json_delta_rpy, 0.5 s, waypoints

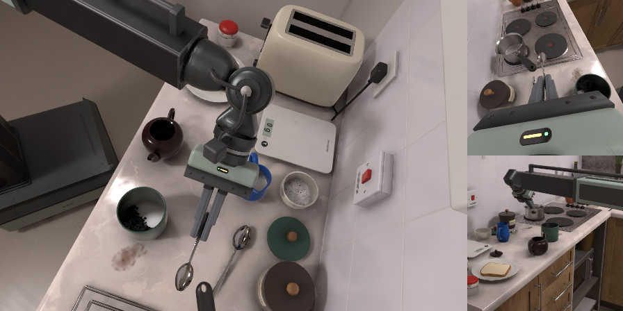R 374 -783 172, -50 -49 -71, -70 71 0, 7. Camera 293 -872 703, 34 33 -88, 87 -46 17

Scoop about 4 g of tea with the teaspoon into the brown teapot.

{"arm": {"position": {"x": -8.4, "y": 5.2, "z": -62.9}, "rotation": {"roll": 20.1, "pitch": -19.5, "yaw": -13.1}, "grip": 0.00}}
